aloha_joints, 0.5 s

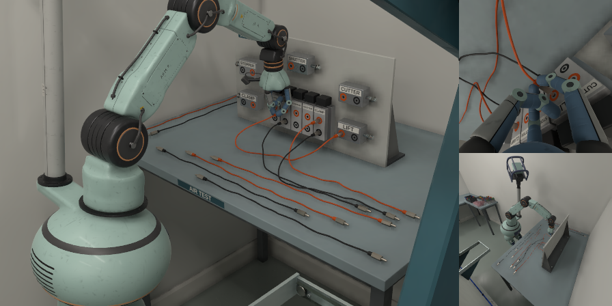R joints -7 34 76 -1 57 -2, 588 69 106, 7 1 -100, 98 16 7, 16, tips 0 29 102, 12 4 144, -7 0 142. Torso joints 249. Base. Camera -644 -1115 778, 59 68 -43, 74 -67 -4
[-0.115, 0.595, 1.320, -0.021, 0.996, -0.036, 0.11, 0.000, 0.029, 0.102, 0.012, 0.004, 0.144, -0.007, 0.000, 0.142, 0.249, 0.000, 0.000, 0.000]

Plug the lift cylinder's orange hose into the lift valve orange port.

[-0.108, 0.623, 1.284, -0.020, 1.004, -0.043, 0.00, 0.000, 0.028, 0.101, 0.003, 0.002, 0.141, 0.004, 0.000, 0.137, 0.249, 0.000, 0.000, 0.000]
